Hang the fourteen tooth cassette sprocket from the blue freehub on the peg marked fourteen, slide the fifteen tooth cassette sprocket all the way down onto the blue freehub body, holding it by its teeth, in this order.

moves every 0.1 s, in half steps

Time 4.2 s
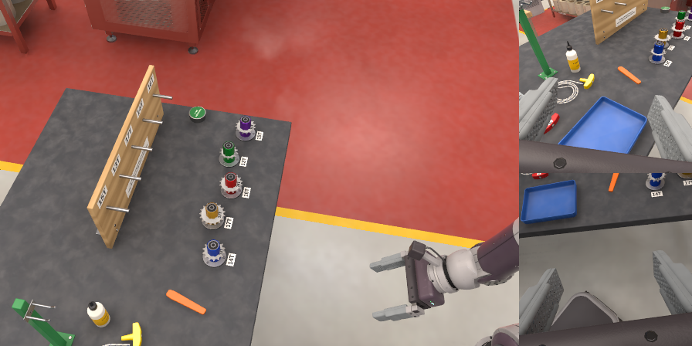C555 R565742346429570503507502600094e611634328 L485750288453534581588525540094e487666237

L502498501
B501498500
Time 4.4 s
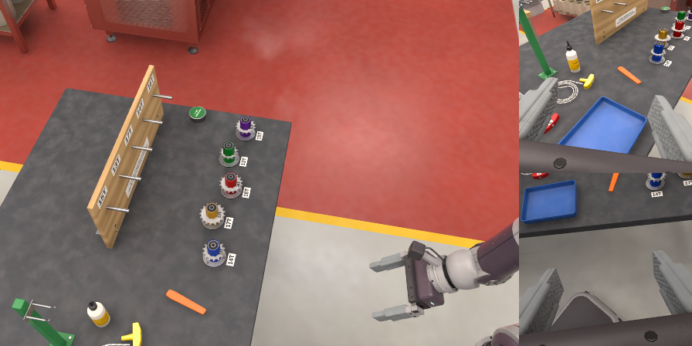C555 R565742346429570503507502600094e611634328 L485750289453534581588525540094e487666237

R503498500 B504494500
B508489500
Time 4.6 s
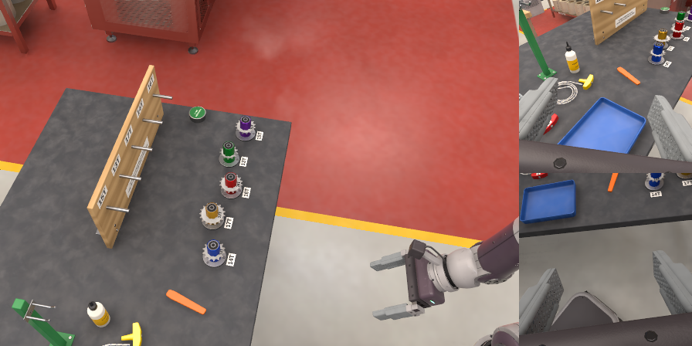C555 R566741347429571503507502600094e612634329 L485750290453534582588525540094e488666238

B512483500
L502500507 B515477500
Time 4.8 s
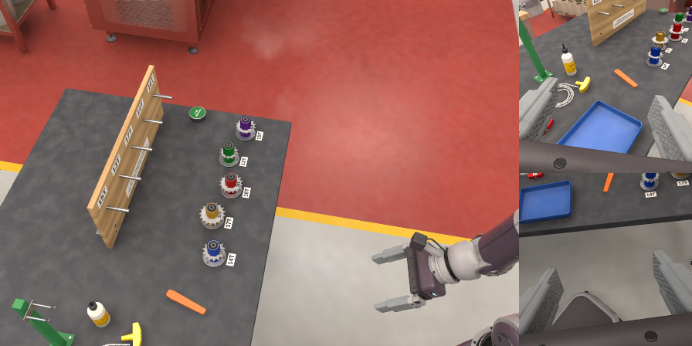C555 R567741352429570503507502600094e613634333 L486750295453534582588525540094e489666242

B519471500
B523466500
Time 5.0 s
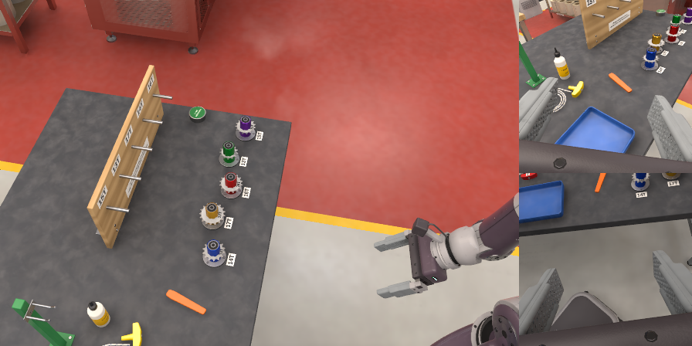C555 R569742358429570503507502600094e615634340 L488750300453534582588525540094e491667250

B526462500
B528458500
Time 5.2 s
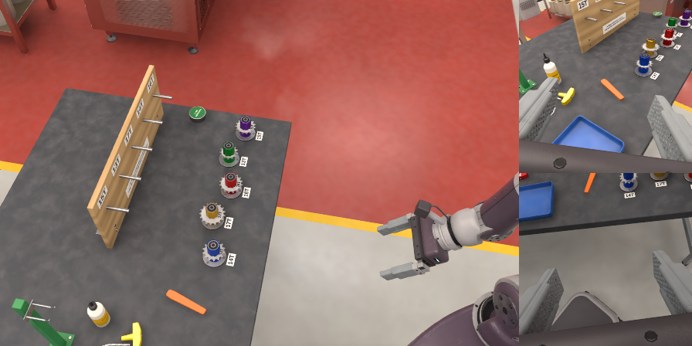C555 R572742371429570503507502600094e618634350 L492750313453534582588525540094e494667259

B531454501
B534450501
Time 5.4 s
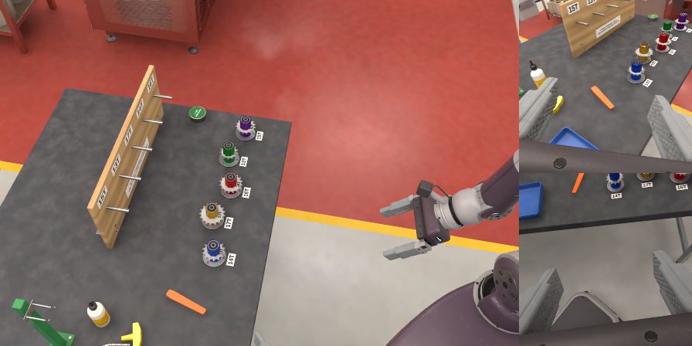C555 R576742382429570503507502600094e621634361 L495750325453534581588525540094e497667270

B535447500
B537444500
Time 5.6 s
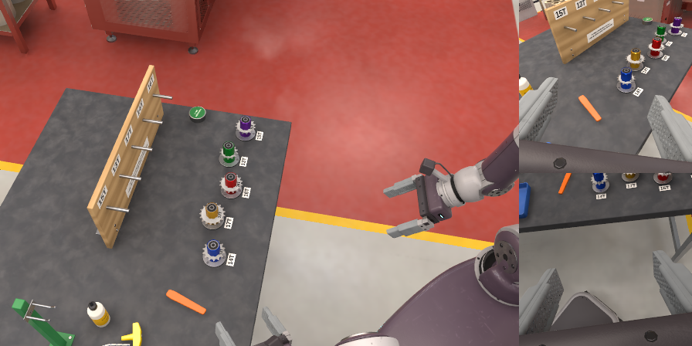C555 R580742396429571503507502600094e625634374 L499750338453534581588525540094e501667283

B539442500
B540441500
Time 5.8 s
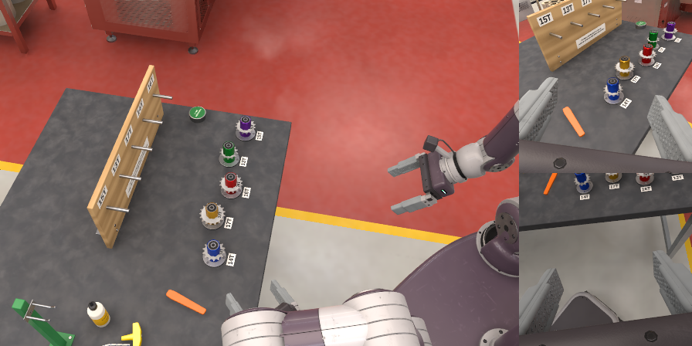C555 R584742411429570503507502600094e629634389 L503750353453534581588525540094e505667298

B540441500
B541440500
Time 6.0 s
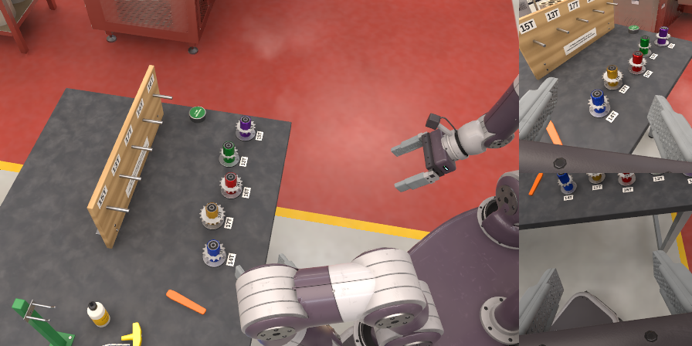C555 R588742426429570503507502600094e633634404 L508750368453534581588525540094e509667313

L501498498 B541439500
B540440501
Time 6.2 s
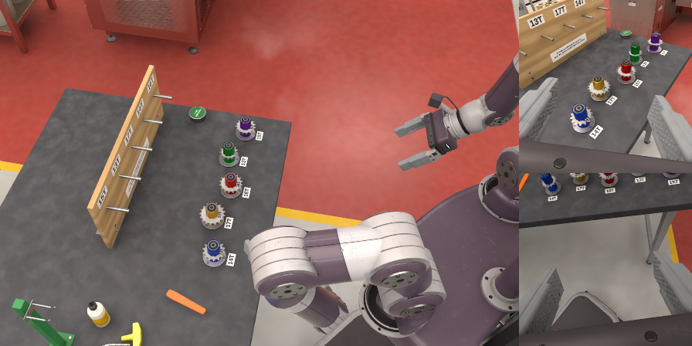C555 R593742442429570503507502600094e638634419 L512750384453534581588525540094e514666329

B538443501
B537444500
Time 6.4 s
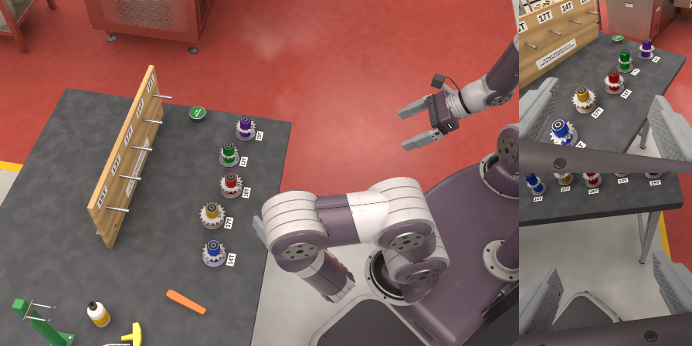C555 R597742456429570503506502600094e642634434 L516750398453534581588526540094e518666343

B536447500
B534450500
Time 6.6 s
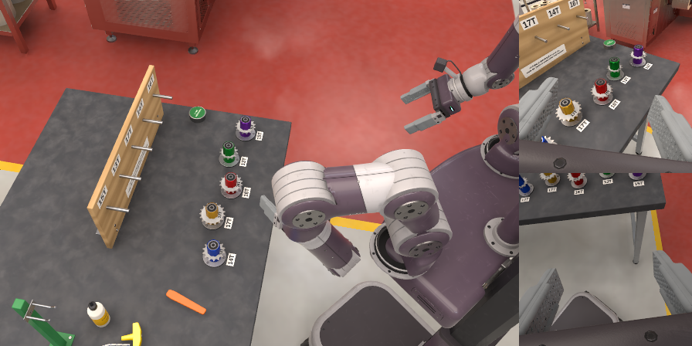C555 R601742469429570503506502600094e646634447 L520750411453534581588526540094e522666356

B532453500
B528458500
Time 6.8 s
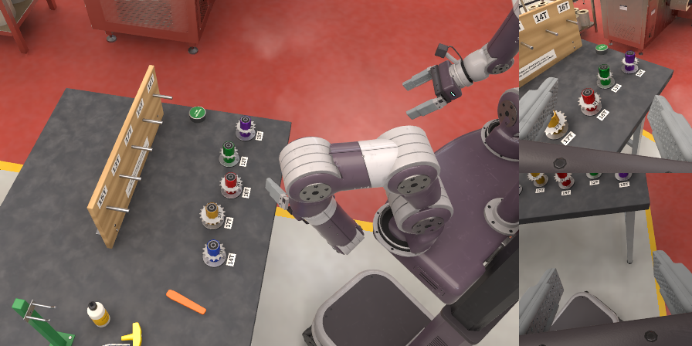C555 R604742481429570503506503600094e649634460 L523750423453535581588526540094e525666369

B525462500
B523466500
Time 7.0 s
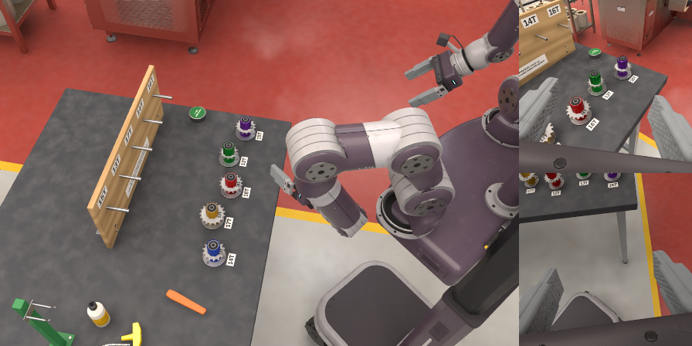C555 R607742490429570503506503600094e652634469 L526750432453534581588526540094e528666378

B519472500
B515477500
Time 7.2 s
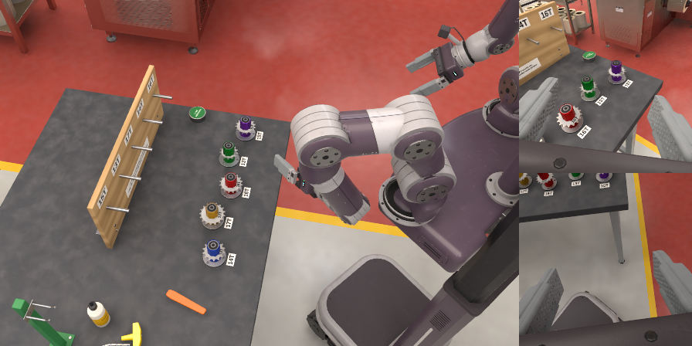C555 R608742496429570503506503600094e654634477 L528750438453535581588526540094e530666386

B512482501
B508488501
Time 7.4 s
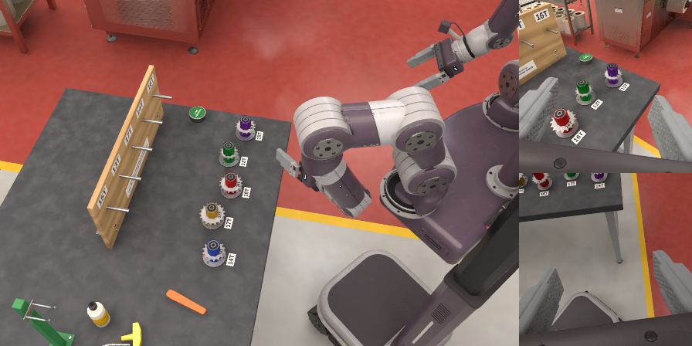C555 R610742501429570503506503600094e655634482 L529750443453535581588526540094e532666390

B504495500
R499498494
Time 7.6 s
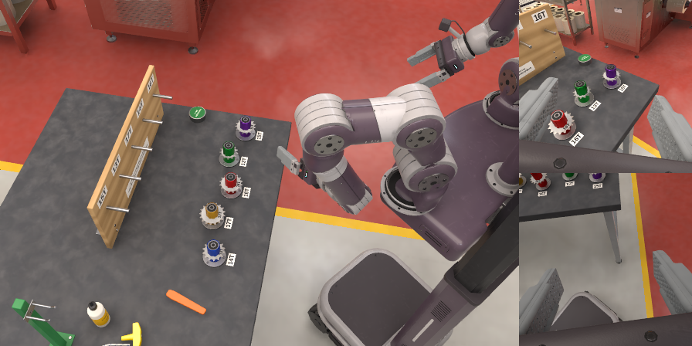C555 R610742502429570503506503600094e656634483 L530750444453535581588526540094e532666392

hold
hold
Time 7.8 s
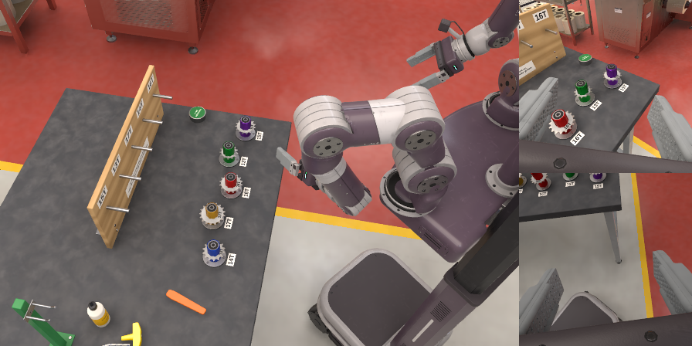C555 R610742502429570503506502600094e656634483 L529750443453534581588525540094e532666392

hold
hold
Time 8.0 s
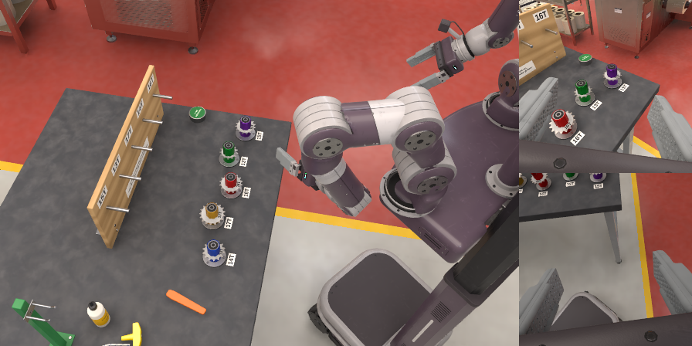C555 R610742502429570503506502600094e656634483 L529750443453534581588525540094e532666392

L492500494491496498500
L479504482484492495500
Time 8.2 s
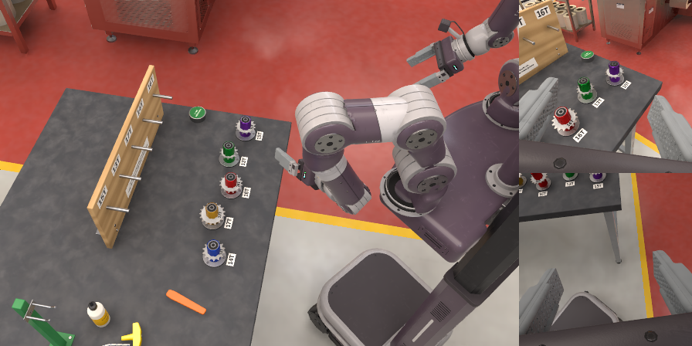C555 R610742502429570503506502600094e656634483 L528750442452538579587526541094e533665392

L470508470475488494500
L463508462470484493500
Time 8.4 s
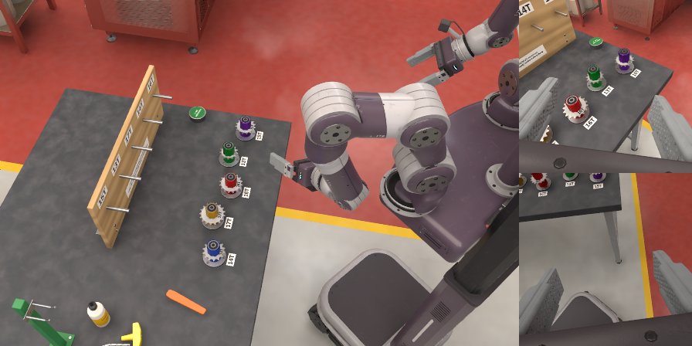C555 R610742502429570503506502600094e656634483 L524752439449547572586528542094e535660394

L460506460466482495500e542440527
L457506458465480496500e550446530
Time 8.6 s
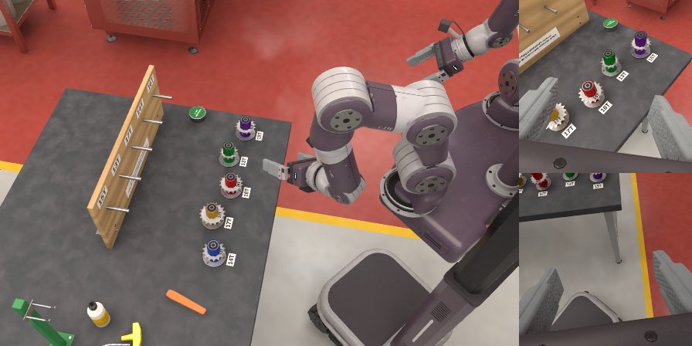C555 R610742502429571503506502600094e656634483 L519752434445556562584532544094e539653396

L458506456467478498500e544456528
L459506452468476499500
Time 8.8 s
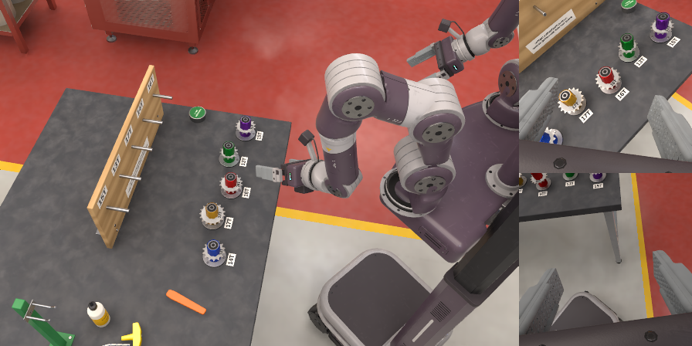C555 R610742502429570503506502600094e656634483 L514753429441563551580537547094e543649399

L460506450470474497500
L463504450470472497500
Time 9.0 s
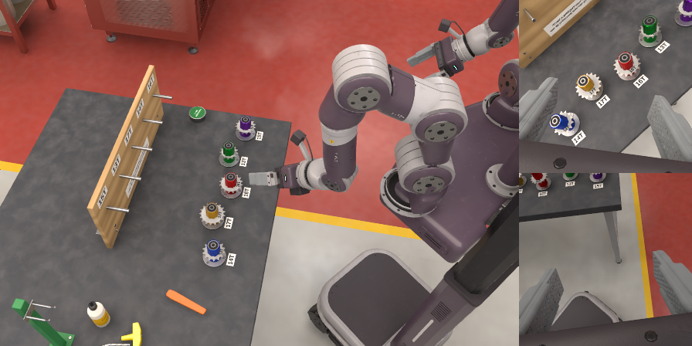C555 R610742502429570503506502600094e656634483 L510754424438568538576541551094e546646401

L464504448470472497500
L465502446471470498500
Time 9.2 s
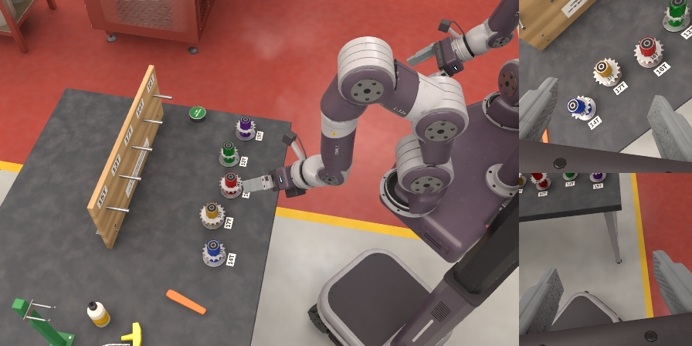C555 R610742502429570503506502600094e656634483 L506754418435572524571546554094e548644404

L469502447472470497500
L471502448474468495500
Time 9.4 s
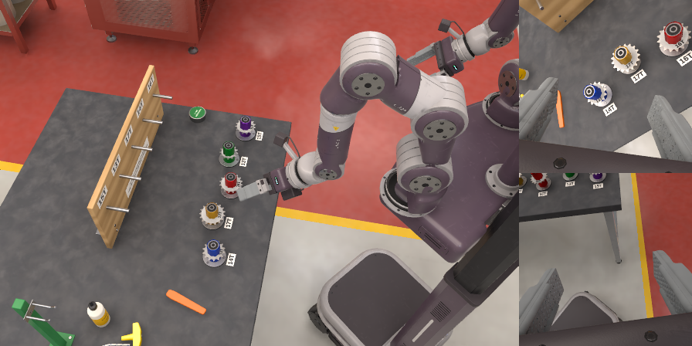C555 R610742502429570503506502600094e656634483 L503755413434575510565550557094e549643406

L474502448476466495500
L477502448478466493500
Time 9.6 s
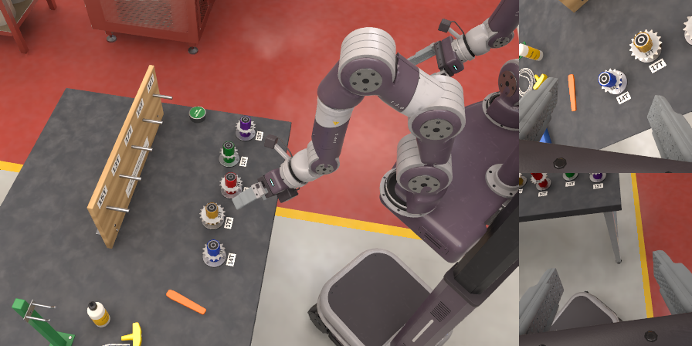C555 R610742502429570503506502600094e656634483 L500755407435576496559554560094e549643408

L481502448480466493500
L483502452483464492500
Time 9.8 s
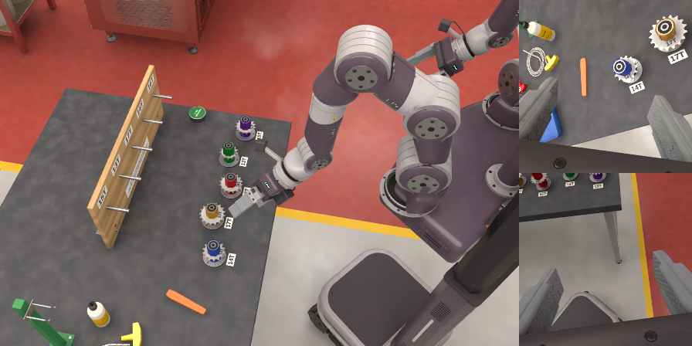C555 R610742502429570503506502600094e656634483 L498755402439577483553556564094e547643409

L485502456486462492500
L488502459490462490500
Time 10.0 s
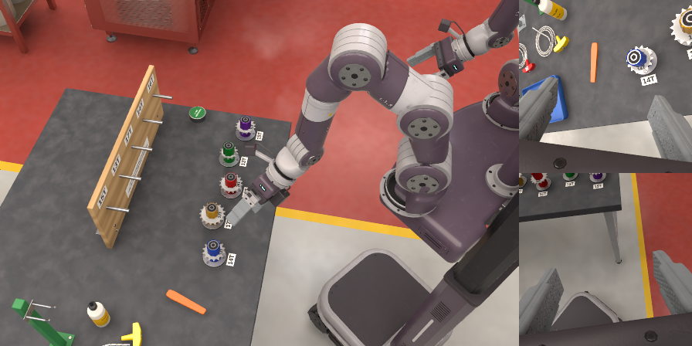C555 R610742502429570503506502600094e656634483 L496756398445579472546557569094e545643411

L492502464494462491500
L494504468497462490497
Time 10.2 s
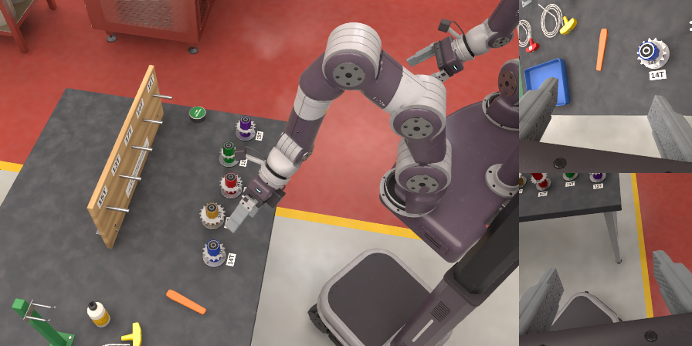C555 R610742502429570503506502600094e656634483 L495756394452580464538556574093e543643411

L494504475503462490500
L493504482507464490500
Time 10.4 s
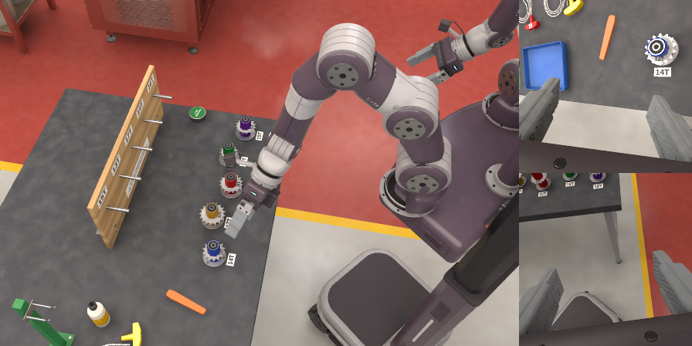C555 R610742502429570503506502600094e656634483 L494757392461583460529553580091e540644411

L491504488512466494500
L489504494515466496500
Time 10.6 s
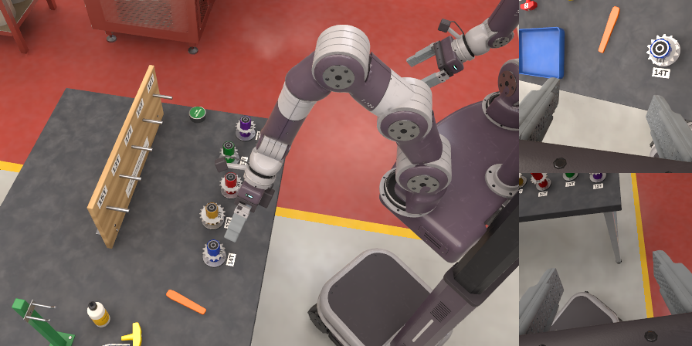C555 R610742502429570503506502600094e656634483 L492757391468586459519548586091e538644410

L487504500520466497500
L484504505523470500500
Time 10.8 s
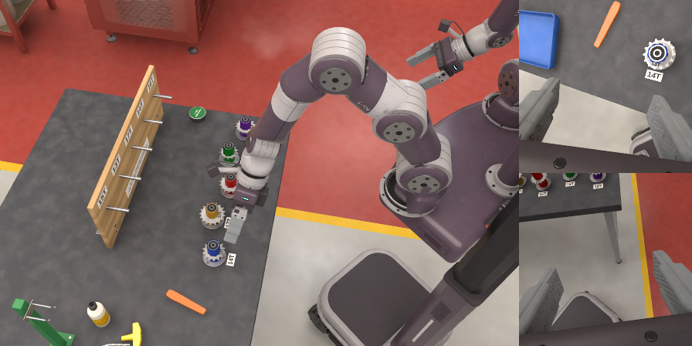C555 R610742502429570503506502600094e656634483 L490758391473589463509541591091e537644409

L478502509525472504500
L476502512527472508500
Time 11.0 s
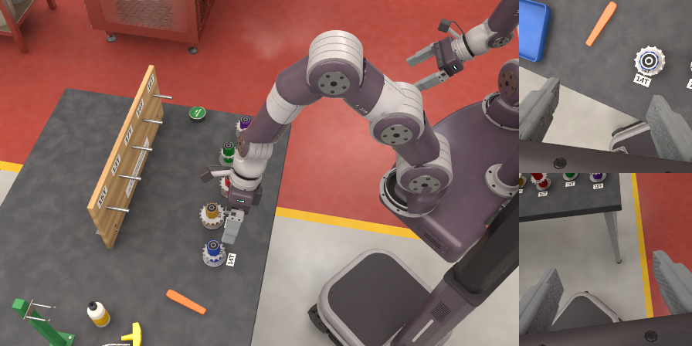C555 R609742502429570503506502600094e656634483 L488758392475592469498532595091e536644408

L472502514528474509500
L468502516527476510500
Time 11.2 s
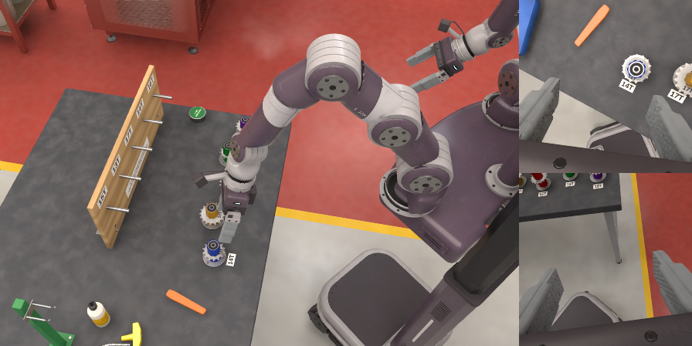C555 R610742502429570503506502600094e656634483 L484759394475594476488521597091e535645406

L465502516528478513500
L465500516526480515500
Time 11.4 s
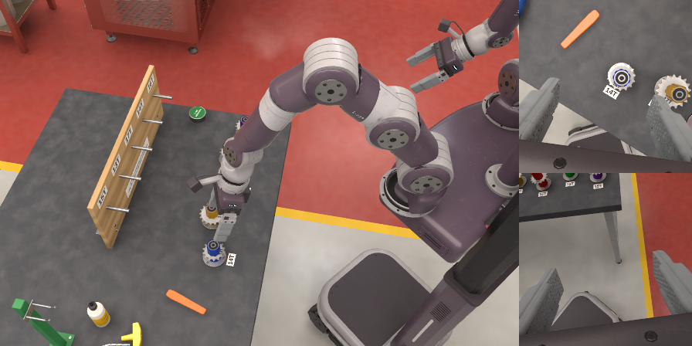C555 R609742502429570503506502600094e656634483 L480759396472594483479511597091e534646404

L473500512520484513500
L480500510516488509500
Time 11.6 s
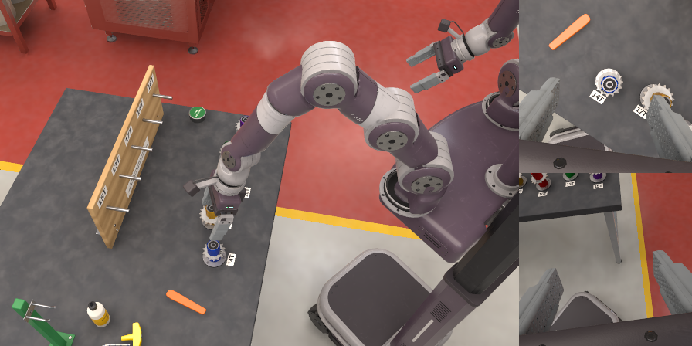C555 R609742502429570503506502600094e656634483 L477759397469594488473503596091e533646403

L491498506
hold
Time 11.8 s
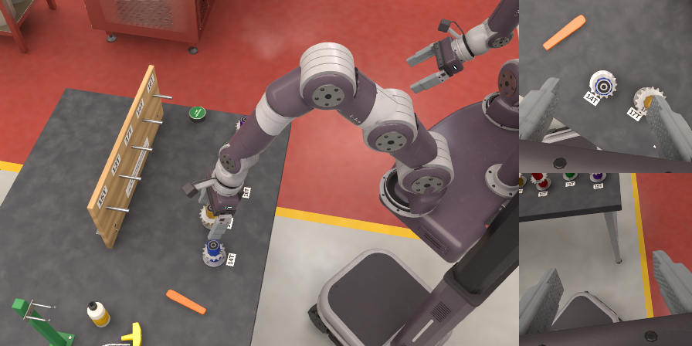C555 R609742502429570503506502600094e656634483 L476759398468594490471501596091e532647403

L503498500502500501500
hold
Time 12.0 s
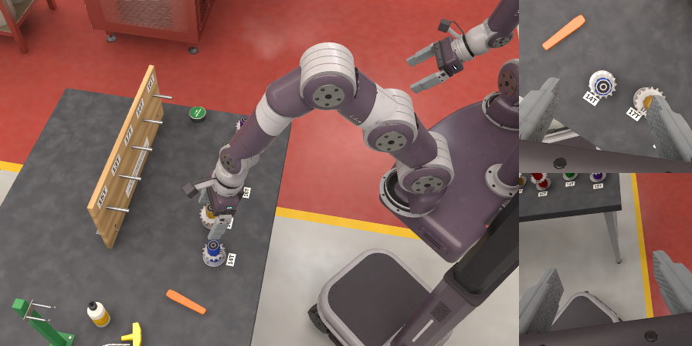C555 R609742502429570503506502600094e656634483 L476759398467594490471500596091e532647402

hold
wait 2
L504496501
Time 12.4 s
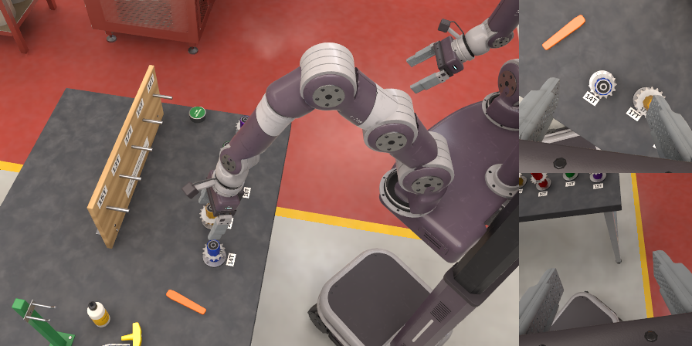C555 R609742502429570503506502600094e656634483 L476759397467594490471500596091e532646402

hold
hold
hold
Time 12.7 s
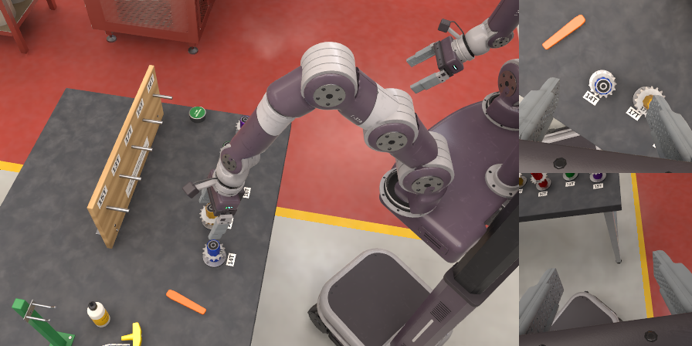C555 R610742502429570503506502600094e656634483 L476759398467594490471500596091e533646402

R503504500 L503502500
R503516500e499516502 L503514500e499514502
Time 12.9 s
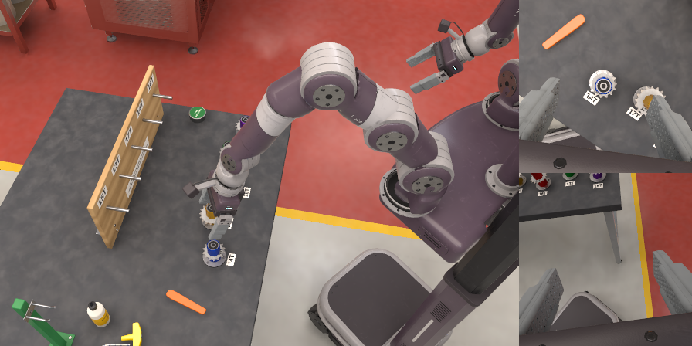C555 R610743502429570503506502600094e656635483 L476760398467594490471500596091e533646402

R503530500e500532500 L503530500e499532502
R503544500e499544504 L503544500e497544500
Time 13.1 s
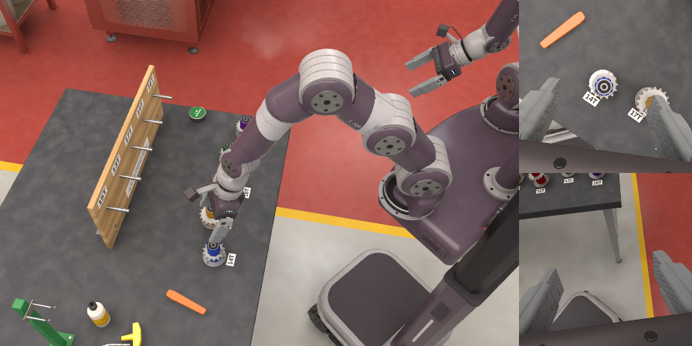C555 R610747502429570503506502600094e656638484 L476764398468594490471500596091e532650402

R502550501e497548510 L502548501e496546502
R502546501e499544504 L502544501e499544502
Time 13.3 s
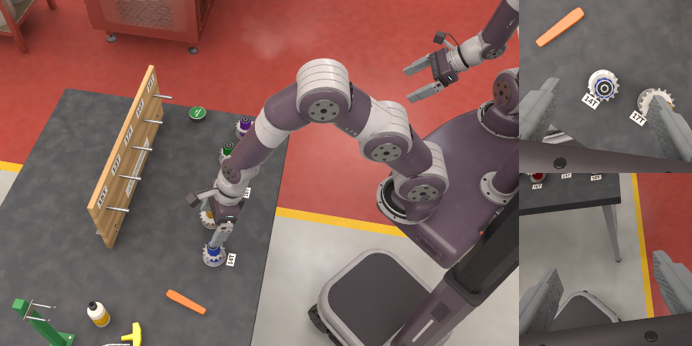C555 R609753502429570503506502600094e655643485 L476770398468594491471500596091e532655402

R503542500e500542497 L503540500e502542501
R503540500e500540497 L503538500e502542501
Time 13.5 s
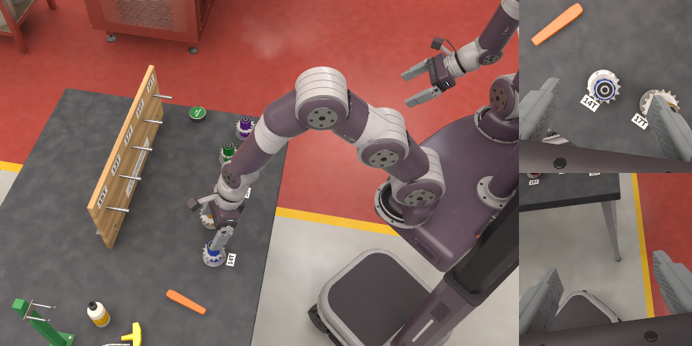C555 R610757502429571503506502600094e655648485 L476774398468594490471500596091e532660402

R503536500e501538496 L503534500e502540501
R503526500e502530487 L503524500e507532500
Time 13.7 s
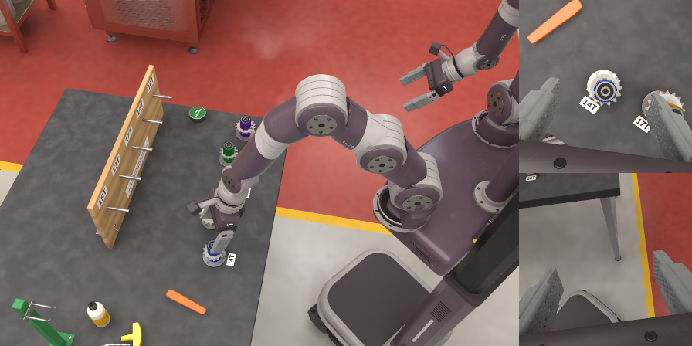C555 R610761502429571503506502600094e655653485 L476778398468594490471500596091e532664402

hold
L503500500
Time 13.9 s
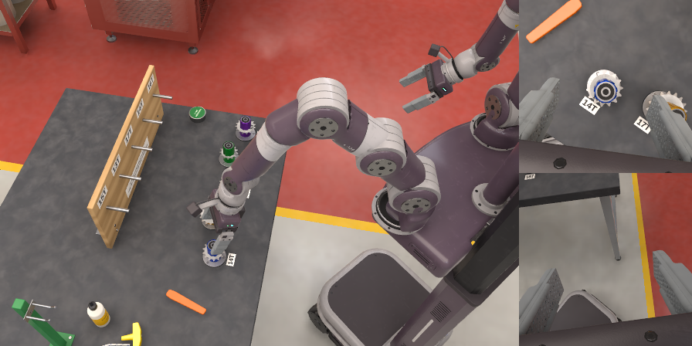C555 R610762502429571503506502600094e656654483 L476779398467594490471500596091e533666402

hold
hold
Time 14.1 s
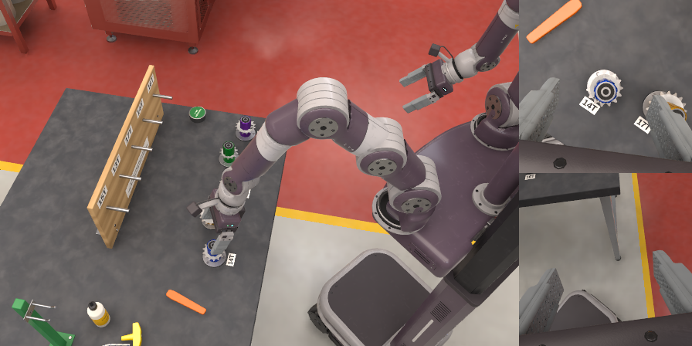C555 R610762502429570503506502600094e656654483 L476779398467594490471500596091e533666402

hold
L500514500
